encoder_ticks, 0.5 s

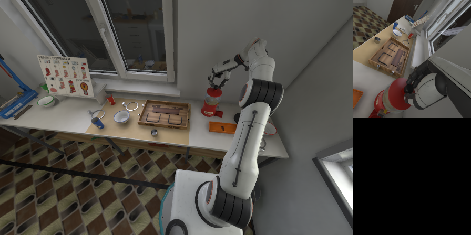R joints 15 47 49 4 104 -130, 749 -43 1065, 2 -1 -100, 20 98 0, 26, tips 22 41 177, 34 88 179, 9 89 178, -14 57 94, -30 55 84. Torso joints 529. Base. Camera 17 164 1589, 61 7 -79, 11 -99 0
2214,2585,2603,2097,3231,574,26,22,41,177,34,88,179,9,89,178,-14,57,94,-30,55,84,529,0,0,2048

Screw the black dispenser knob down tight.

2210,2637,2515,2043,3331,510,8,22,51,174,33,81,177,9,82,176,-14,57,91,-30,55,82,529,0,0,2048
